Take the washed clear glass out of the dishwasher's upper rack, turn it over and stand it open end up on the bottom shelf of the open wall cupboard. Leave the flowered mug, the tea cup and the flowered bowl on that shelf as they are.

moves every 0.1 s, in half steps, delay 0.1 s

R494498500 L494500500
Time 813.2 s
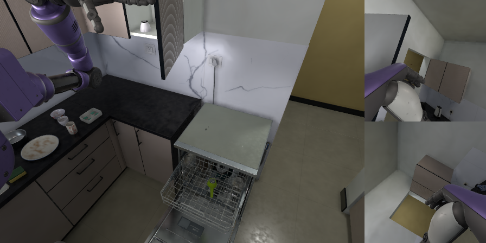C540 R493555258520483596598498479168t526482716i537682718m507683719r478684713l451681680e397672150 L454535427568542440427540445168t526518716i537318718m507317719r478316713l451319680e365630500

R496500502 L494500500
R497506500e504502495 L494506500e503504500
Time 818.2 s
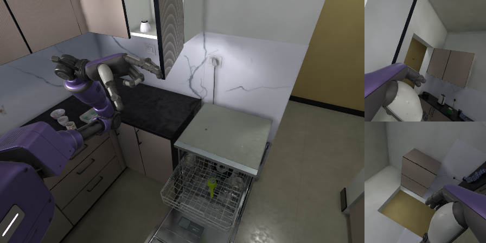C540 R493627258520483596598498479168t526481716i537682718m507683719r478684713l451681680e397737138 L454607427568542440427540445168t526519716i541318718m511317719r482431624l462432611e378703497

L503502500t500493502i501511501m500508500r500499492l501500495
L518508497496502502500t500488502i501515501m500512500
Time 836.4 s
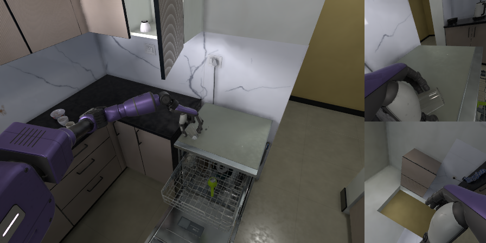C540 R493627258520483596598498479168t526481716i537682718m507683719r478684713l451681680e397737138 L512767533515593466408500461081t526472718i542365720m511364719r483430615l462432604e355705501

L492502506481496492500
L495502503488498495500
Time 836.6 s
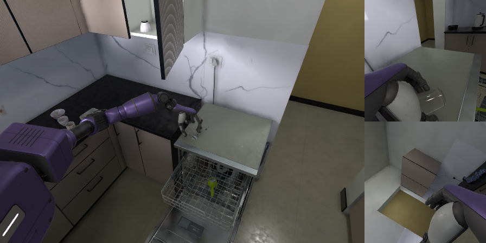C540 R493627258520483596598498479168t526481716i537682718m507683719r478684713l451681680e397737138 L512767534520588457408501460081t526472718i542365720m511364719r483430615l462432604e356709499

hold
hold
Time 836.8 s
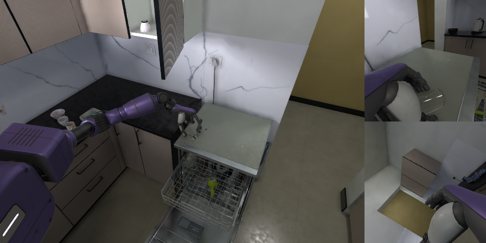C540 R493627258520483596598498479168t526481716i537682718m507683719r478684713l451681680e397737138 L512768534521586453408501460081t526472718i542365720m511364719r483430615l462432604e357711497

hold
hold
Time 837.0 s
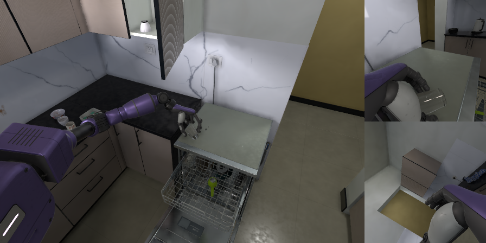C540 R493627258520483596598498479168t526481716i537682718m507683719r478684713l451681680e397737138 L512767534521586454409501460081t526472718i542365720m511364719r483430615l462432604e358711497

hold
hold
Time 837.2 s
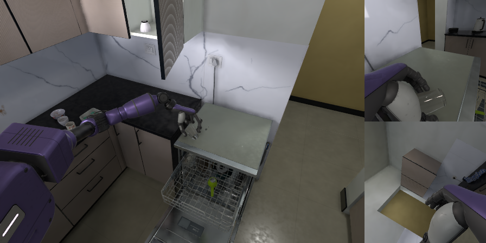C540 R493627258520483596598498479168t526481716i537682718m507683719r478684713l451681680e397737138 L512767534521586454409501459081t526472718i542365720m511364719r483430615l462432604e357711498

L494500498
L493500496
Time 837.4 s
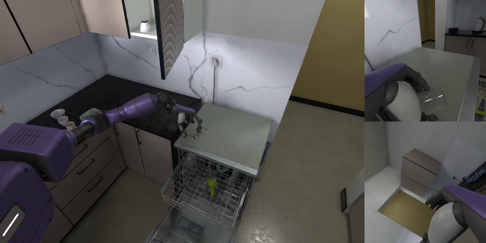C540 R493627258520483596598498479168t526481716i537682718m507683719r478684713l451681680e397737138 L512767534521586454409501459081t526472718i542365720m511364719r483430615l462432604e357711498

hold
hold
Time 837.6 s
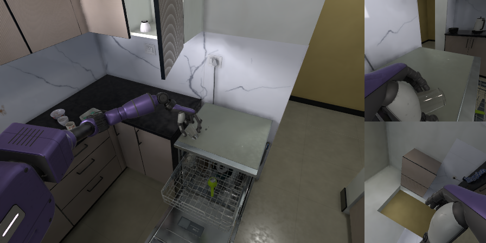C540 R493627258520483596598498479168t526481716i537682718m507683719r478684713l451681680e397737138 L511768534521586454409501459081t526472718i542365720m511364719r483430615l462432604e357711498

hold
L499496502499496502500t500492500i500509500m500508500
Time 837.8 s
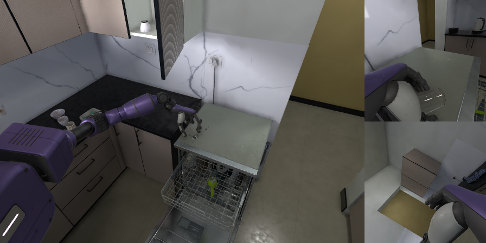C540 R493627258520483596598498479168t526481716i537682718m507683719r478684713l451681680e397737138 L511768534521586454409501459081t526472718i542365720m511364719r483430615l462432604e357711498

L500492506497492503500t500488500i500513500m500512500
L499492504t500488500i500513500m500512500
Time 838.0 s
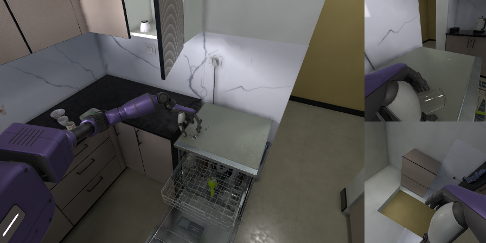C540 R493627258520483596598498479168t526481716i537682718m507683719r478684713l451681680e397737138 L512767535521586454410500457073t526468718i542369720m511368719r483430615l462432604e357711498

Lt500490500i500512500m500512500
Lt500497499i499503499m500501499
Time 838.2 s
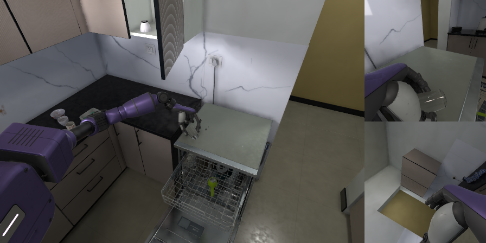C540 R493627258520483596598498479168t526481716i537682718m507683719r478684713l451681680e397737138 L512767535521586454410499456061t526463718i542376720m511375719r483430615l462432604e357710498

Lt501486497i498507498m500504498r500499496l501499497
Lt502474494i498510497m500507496r500500495l502499495
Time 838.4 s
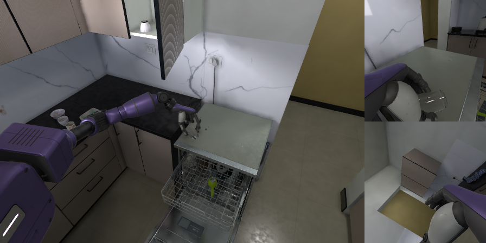C540 R493627258520483596598498479168t526481716i537682718m507683719r478684713l451681680e397737138 L512767535521586454410499456061t526464718i542377720m511377719r483430615l462432604e357710498

Lt503472494i498513497m500510497r500500495
L496496499t503471494i499517497m500513497r500500495l501499496
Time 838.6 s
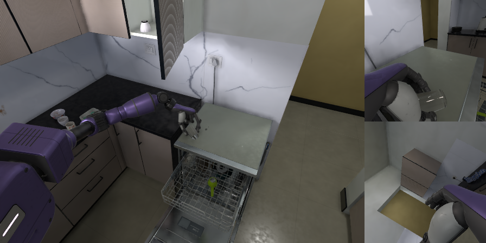C540 R493627258520483596598498479168t526481716i537682718m507683719r478684713l451681680e397737138 L512767535521586454410499456059t526461717i541376720m511376719r483430611l463431600e357710498

L497484497503500500500t503472494m500513496r500499495l501499496
L497466497506502500500i498517496r500499495l501499496
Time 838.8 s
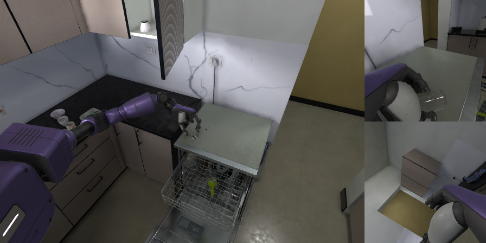C540 R493627258520483596598498479168t526481716i537682718m507683719r478684713l451681680e397737138 L512767535521586454410499456058t526461717i542377720m511377719r483430609l463431598e357710498

L494442498510504501500i498516496r500499495l500499496e513462516
L487424500513504503500r499499495l500499496
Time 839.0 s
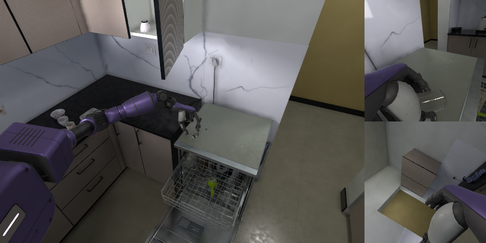C540 R493627259520483596598498479168t526481716i537682718m507683719r478684713l451681680e397737138 L512763535521588457410501457058t526462717i542377720m511377719r483429606l464430595e356709499

L474408509517506504500
L459404517520510504500m499512497r499499496l500499496
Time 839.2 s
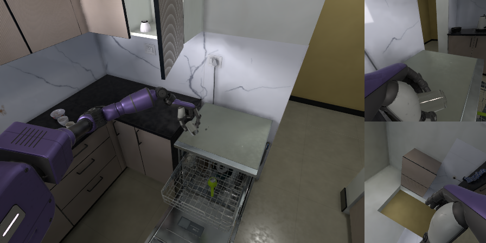C540 R493627258520483596598498479168t526481716i537682718m507683719r478684713l451681680e397737138 L510754536520590462410502457058t526462717i542377720m511377718r483429603l463429593e353705501

L449406522520512504500
L445410524519512506500t504471494r500498497l500498498
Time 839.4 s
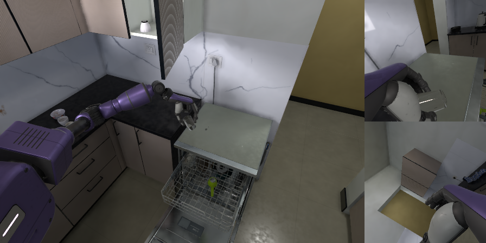C540 R493627258520482596598498479168t526481716i537682718m507683719r478684713l451681680e397737138 L505743540519594471409506459058t526462717i542377720m511377719r483428600l462428591e349702502

L445412524519512508500
L445414524518512510500r499497499l500499499
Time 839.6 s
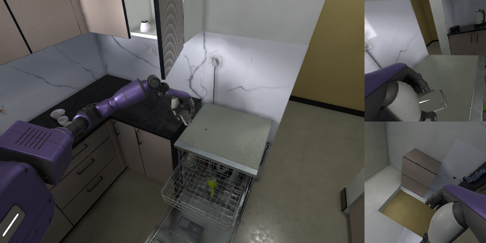C540 R493627259520483596598498479168t526481716i537682718m507683719r478684713l451681680e397737138 L498734544518596479408509462058t526462718i542377720m511377719r483427599l462427590e346702502

L444414526518512510500e513446519
L442412527519512508500e510446519
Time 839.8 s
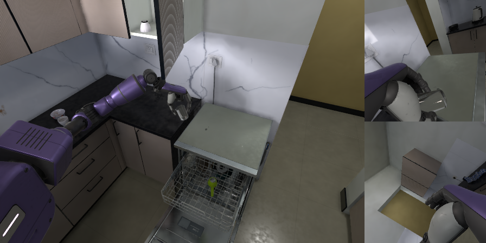C540 R493627258520482596598498479168t526481716i537682718m507683719r478684713l451681680e397737138 L492725548516598486407510465058t526462718i542377720m511377719r482426599l461427589e344701502

L442410527521512510500
L444412528521512510500
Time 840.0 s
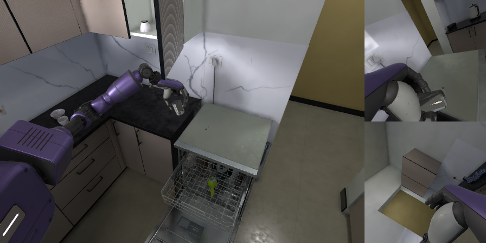C540 R493627259520482596598498479168t526481716i537682718m507683719r478684713l451681680e397737138 L485716552514599494406512469058t526462718i542377720m511377719r482425598l461427589e342699503

L444412528521512510500
L443412530521510510500
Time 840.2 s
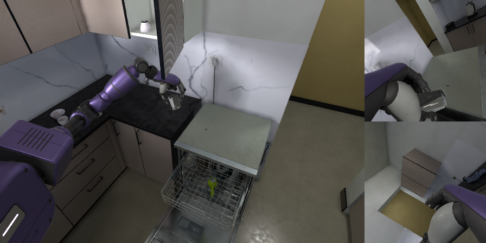C540 R493627258520482596598498479168t526481716i537682718m507683719r478684713l451681680e397737138 L479707556512599503404513474058t526462718i542377720m511377719r482425598l461427589e342698503

L443410530519508508500
L443408530521508510500e514444517
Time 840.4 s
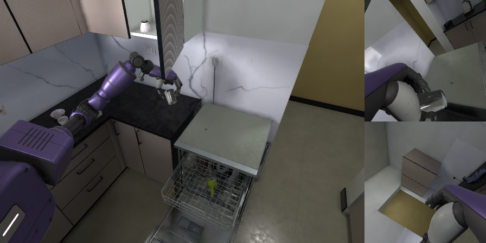C540 R493627259520483596598498479168t526481716i537682718m507683719r478684713l451681680e397737138 L473697560511599511403513477058t526462718i542377720m511377719r482425598l461427589e341697504

L446408530522510508500
L447406528522508508500
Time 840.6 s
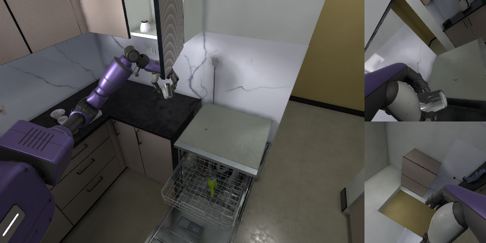C540 R493627258520483596598498479168t526481716i537682718m507683719r478684713l451681680e397737138 L467688564510598519403513481058t526462718i542377720m511377719r482425598l461427589e341695505

L448406527522508508500
L450404528523508510500
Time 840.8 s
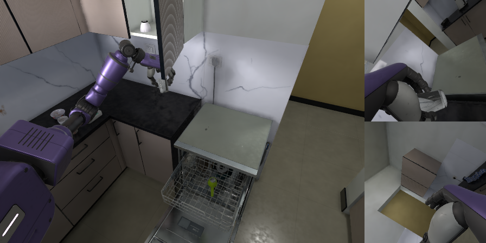C540 R493627258520483596598498479168t526481716i537682718m507683719r478684713l451681680e397737138 L461678567509596527402513485058t526462718i542377720m511377719r482425598l461427589e342692505

L451402526523506510500
L452402525522506508500e521438515
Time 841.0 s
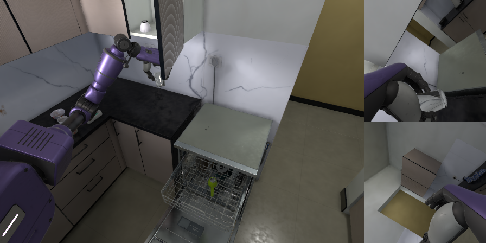C540 R493627258520482596598498479168t526481716i537682718m507683719r478684713l451681680e397737138 L456668571508593535401513490058t527462718i542377720m511377719r482425598l461427589e343689506

L454400523523506507500e520438514
L455400525523508507500e524440512
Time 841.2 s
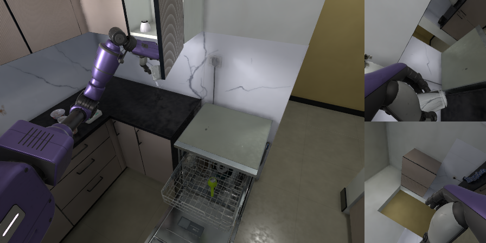C540 R493627258520482596598498479168t526481716i537682718m507683719r478684713l451681680e397737138 L451657574508590542401512493058t527462718i542377720m511377719r482425598l461427589e344685507

L458398524523508507500e526438512
L459400523525506508500
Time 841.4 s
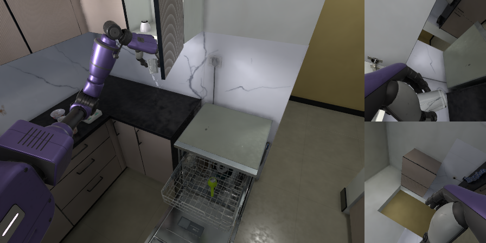C540 R493627258520483596598498479168t526481716i537682718m507683719r478684713l451681680e397737138 L446647577508586550401511498058t527462718i542377720m511377719r482425598l461427589e346681508

L462398520525504508500
L463394518525504505500
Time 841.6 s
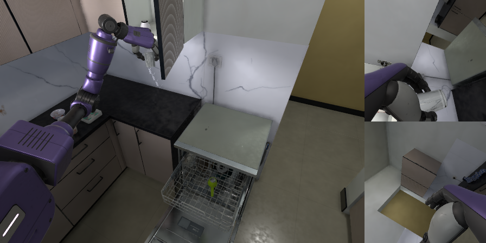C540 R493627258520483596598498479168t526481716i537682718m507683719r478684713l451681680e397738138 L442636580508582557400509501058t527462718i542377720m511377719r482425598l461427589e348676509

L463394518525506505500
L466396518526506507500
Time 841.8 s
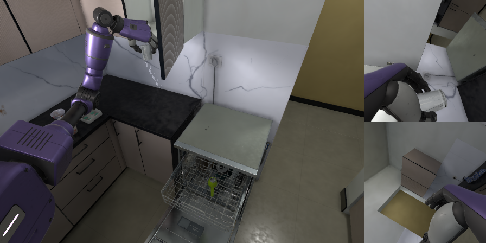C540 R493627258520482596598498479168t526481716i537682718m507683719r478684713l451681680e397738138 L438625582509577564400507504058t527462718i542377720m511377719r482425598l461427589e350671510

L467396519526506507500
L469396518525506505500
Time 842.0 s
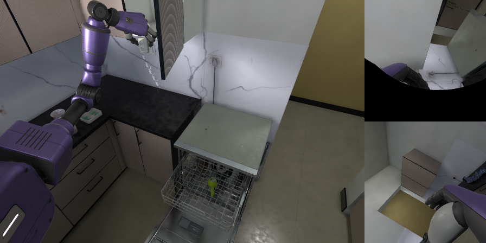C540 R493627258520483596598498479168t526481716i537682718m507683719r478684713l451681680e397738138 L435614585509571570400505508058t527462718i542377720m511377719r482425598l461427589e353666510

L470402516523504504500
L471412515521502503500
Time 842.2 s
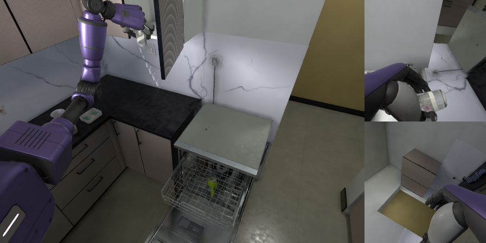C540 R493627258520483596598498479168t526481716i537682718m507683719r478684713l451681680e397738138 L432603587511565575401503512058t527462718i542377720m511377719r482425598l461427589e355660510

L478436510519502503500
L485456508513500503500
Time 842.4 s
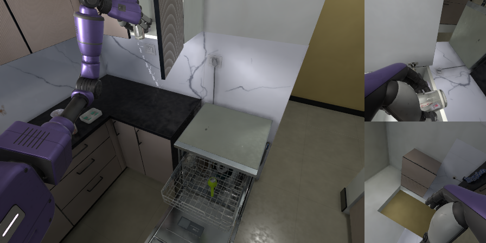C540 R493627258520483596598498479168t526481716i537682718m507683719r478684713l451681680e397738138 L430594589511560579401501513058t527462718i542377720m511377719r482425598l461427589e357654510

L490478505
hold
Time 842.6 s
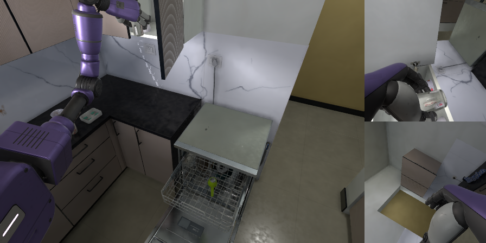C540 R493627258520483596598498479168t526481716i537682718m507683719r478684713l451681680e397738138 L429590590511558581401500514058t527462718i542377720m511377719r482425598l461427589e358652510

L497498500503500500500
hold
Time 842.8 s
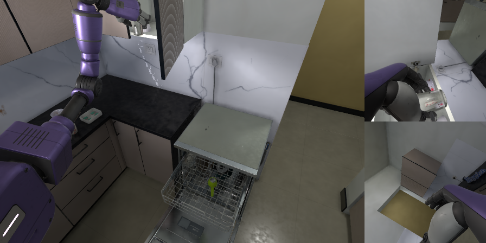C540 R493627258520483596598498479168t526481716i537682718m507683719r478684713l451681680e397737138 L429590590511557581401499513058t527462718i542377720m511377719r482425598l461427589e358651510

hold
L496496499
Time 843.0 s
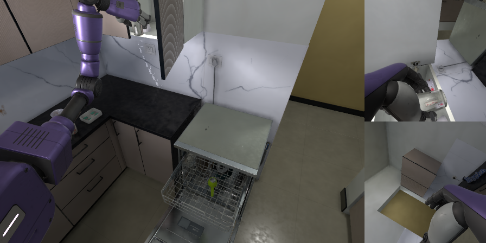C540 R493627258520483596598498479168t526481716i537682718m507683719r478684713l451681680e397737138 L429590590511557582401499514058t527462718i542377720m511377719r482425598l461427589e358652510

hold
L496494499
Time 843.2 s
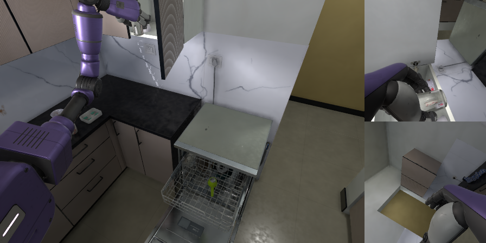C540 R493627258520483596598498479168t526481716i537682718m507683719r478684713l451681680e397737138 L429590590511557582401499514058t527462718i542377720m511377719r482425598l461427589e358652510

L496494499
hold
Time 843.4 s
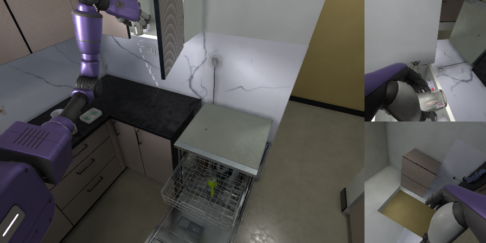C540 R493627258520483596598498479168t526481716i537682718m507683719r478684713l451681680e397737138 L429590590511557582401499514058t527462718i542377720m511377719r482425598l461427589e358652510

hold
L505498515501502498500
L517500533501506498500
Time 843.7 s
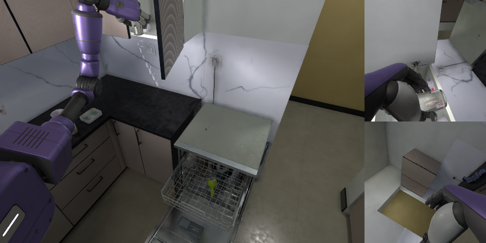C540 R493627258520483596598498479168t526481716i537682718m507683719r478684713l451681680e397737138 L429590590511557582401499514058t527462718i542377720m511377719r482425598l461427589e358652510

L528504556500510500500
L538506572501514498500
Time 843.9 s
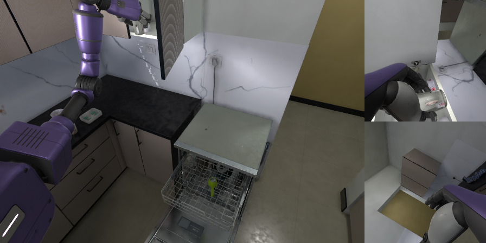C540 R493627258520483596598498479168t526481716i537682718m507683719r478684713l451681680e397737138 L431590593513557582401500516058t527462718i542377720m511377719r482425598l461427589e358651510

L543506582503516497500
L546504584505518497500
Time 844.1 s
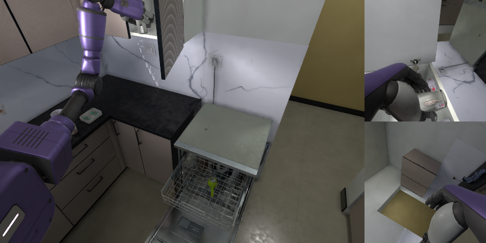C540 R493627258521483596598498479168t526481716i537682718m507683719r478684713l451681680e397737138 L436591601517558580402499521058t527462718i542377720m511377719r482425598l461427589e359647510

L543502582507516495500
L540504576508514494500e529452491
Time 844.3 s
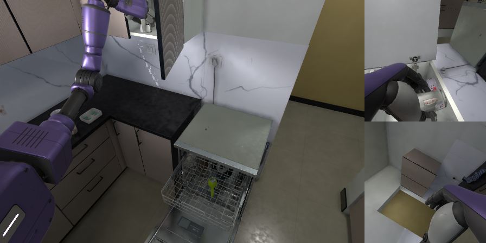C540 R493627258521483596598498479168t526481716i537682718m507683719r478684713l451681680e397738138 L442592610522558578404499528058t527462718i542377720m511377719r482425598l461427589e361640509

L532510564510512495500
L525522551510508495500
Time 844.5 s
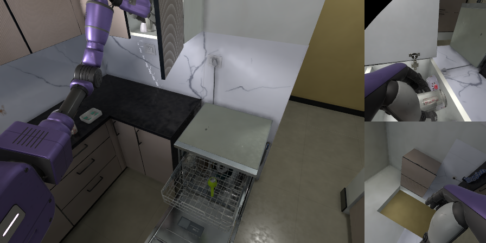C540 R493627258521483596598498479168t526482716i537682718m507683719r478684713l451681680e397738138 L447593618528558576406500534058t527462718i542377720m511378719r482425598l461427589e364633507

L511524533508502497500
L501520517
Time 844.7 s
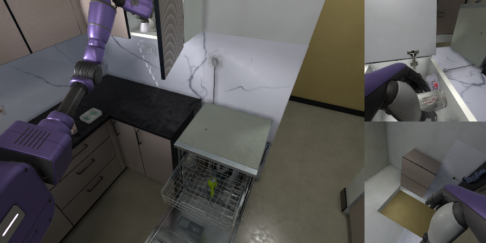C540 R493627258521483596598498479168t526481716i537682718m507683719r478684713l451681680e397737138 L451595624532557576407501538058t527462718i542377720m511378719r482425598l461427589e365628506

L496514505
L496512499
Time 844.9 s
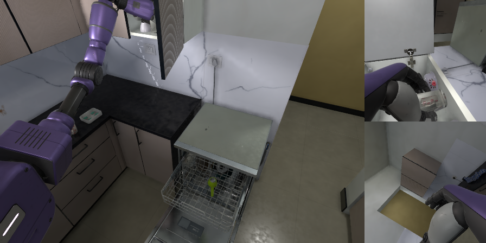C540 R493627259520483596598498479168t526481716i537682718m507683719r478684713l451681680e397737138 L452598626532556577407500538058t527462718i542377720m511378719r482425598l461427589e365631507

L496506499
hold
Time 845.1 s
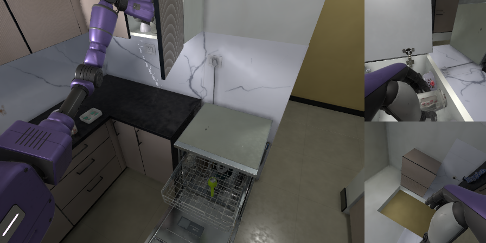C540 R493627258520483596598498479168t526481716i537682718m507683719r478684713l451681680e397737138 L451600626531555578407500537058t527462718i542377720m511378719r482425598l461427589e364635508

hold
hold
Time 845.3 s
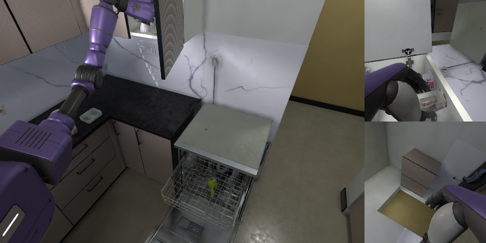C540 R493627258520483596598498479168t526481716i537682718m507683719r478684713l451681680e397737138 L451600626531554578407500537058t527462718i542377720m511377719r482425598l461427589e364635508

L497500500t501481496i499510498m500507498r500499499
Lt500496500i500502500m500502500r500500499
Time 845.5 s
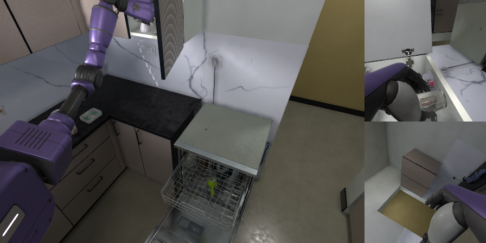C540 R493627258520483596598498479168t526481716i537682718m507683719r478684713l451681680e397737138 L452600626532554578407500538058t526462718i542377720m511377719r482425598l461427589e364635508

Lt500501500i500499500m500499500r500501500l500500501
Lt500502500i500497500m500498500r500501500l500500501
Lt501502500i500496500m500496500l501500500
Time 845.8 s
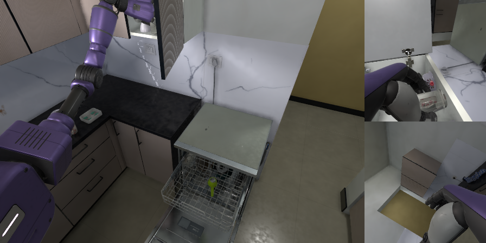C540 R493627258520483596598498479168t526481716i537682718m507683719r478684713l451681680e397737138 L452600626532554578407501538062t526464718i542376720m511376719r482426598l461427589e364635508

Lt501504500i500493500m500494500r500500502l501501501
Lt501506500i500493500m500493500r500502507l501503506
